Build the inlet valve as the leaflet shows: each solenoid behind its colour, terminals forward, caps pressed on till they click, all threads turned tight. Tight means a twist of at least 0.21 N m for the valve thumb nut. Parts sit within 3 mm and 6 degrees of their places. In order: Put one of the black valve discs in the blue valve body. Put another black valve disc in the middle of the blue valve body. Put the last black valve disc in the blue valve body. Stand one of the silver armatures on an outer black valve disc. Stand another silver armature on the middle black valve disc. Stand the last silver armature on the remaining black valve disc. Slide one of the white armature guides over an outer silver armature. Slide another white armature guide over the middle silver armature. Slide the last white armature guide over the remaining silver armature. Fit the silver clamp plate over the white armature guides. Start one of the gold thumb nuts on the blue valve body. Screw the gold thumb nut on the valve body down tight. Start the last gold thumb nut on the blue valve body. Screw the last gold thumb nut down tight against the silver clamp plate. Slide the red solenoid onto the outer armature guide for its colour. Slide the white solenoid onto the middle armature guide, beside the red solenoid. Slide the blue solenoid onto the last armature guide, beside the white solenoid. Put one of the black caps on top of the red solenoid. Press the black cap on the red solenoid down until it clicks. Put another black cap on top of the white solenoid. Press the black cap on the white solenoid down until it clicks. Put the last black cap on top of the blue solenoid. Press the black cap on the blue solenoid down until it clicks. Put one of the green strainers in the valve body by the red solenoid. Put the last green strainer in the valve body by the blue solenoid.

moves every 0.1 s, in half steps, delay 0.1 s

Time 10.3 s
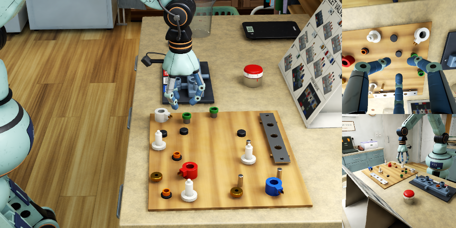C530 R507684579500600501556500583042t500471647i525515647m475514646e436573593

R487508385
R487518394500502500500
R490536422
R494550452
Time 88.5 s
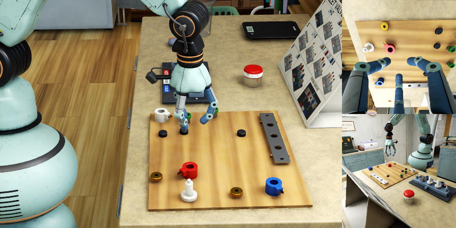C530 R513674537500600501549499587042t500471646i525515647m475515646e445562561

R494518387
R496536411
R497552438
R500552469497502500500
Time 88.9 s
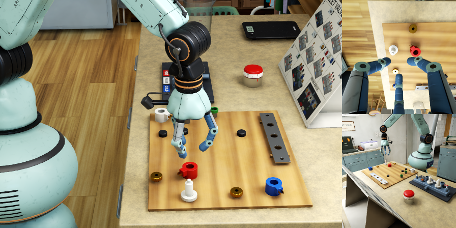C530 R511679513500600501549499587042t500471646i525515647m475515646e449566548

R500540492
R501522501
R501508501
hold
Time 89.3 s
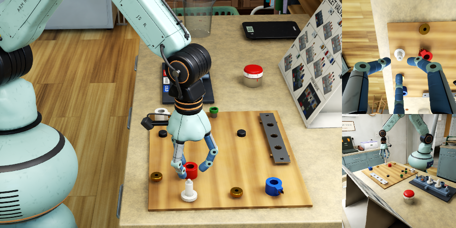C530 R511687509500600500549500587042t500471646i525515647m475515646e453570545

hold
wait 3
R499518501t500504500i496497500m504497500
R497538503
R497548503t500504500i495497500
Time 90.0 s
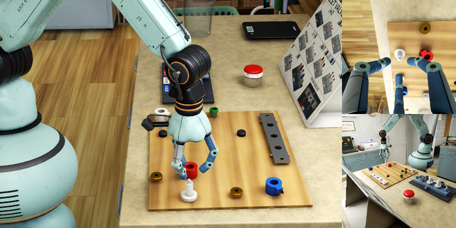C530 R511689509500600500549500587041t500471646i525514647m475515646e453571544

R499548501t500504500i495498500m504498500
R500538500t500504500i495498500m504498500
R500524500t500504500i495497500m504498500
R500510500t500504500i495497500m504498500
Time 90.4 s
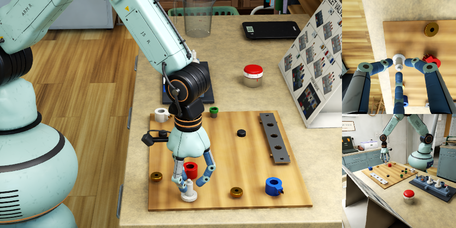C530 R511699510500600500549500587030t500477646i519511647m480512646e458575543

R500504500t500504500i495497500m504498500
Rt500504500i495497500m504498500
R500500500t500504500i495497500m504498500
Rt500504500i495497499m504497500
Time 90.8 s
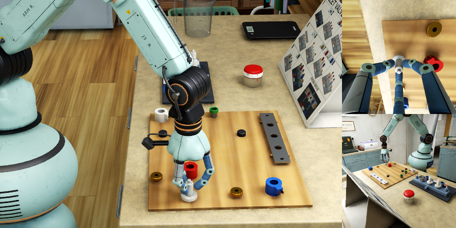C530 R511700510500600500549500587019t500482646i514508647m484509647e458576542

Rt500504500i499499499m502499500
R500496500t500502499i495497497m504498498
R500484500t500506496i490494494m509495494
R500468503t500510494i485491491m514491491
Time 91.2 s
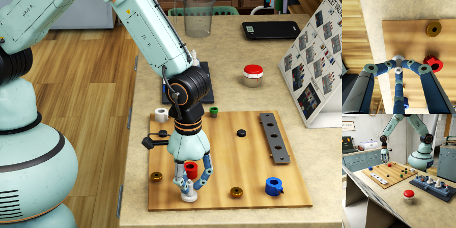C530 R511700510500600500549500587015t500484647i512507647m486509647e458575542

R500450517i486492492m513492492
R501440535m512493493
R504446566i487493493
R507458595
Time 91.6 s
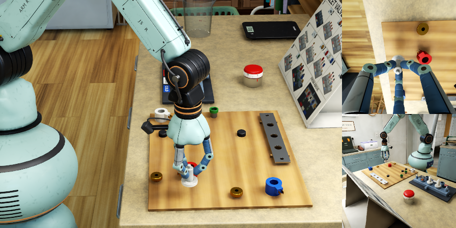C530 R511690513501600500549500587013t500484646i511506646m487508646e453570547

R507470612
R507480617
R507484620501500501500
R509484622
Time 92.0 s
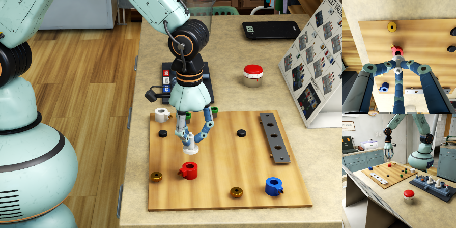C530 R513683536500600499549501587013t500484646i511506646m487508646e448565560

R507484623
R507484620
R507484620
R507484620
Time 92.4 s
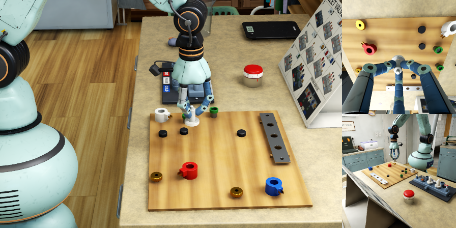C530 R514679563500600499549501587013t500484646i511506646m487508646e445563572

R507486620
R509486619503500500500
R507484620
R509484619
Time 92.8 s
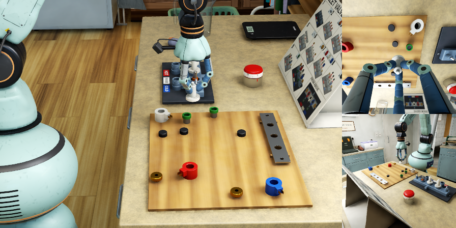C530 R515676589500600499549501587013t500484646i511506646m487508646e443564582

R509484622
R509484619
R507484617
R507486620
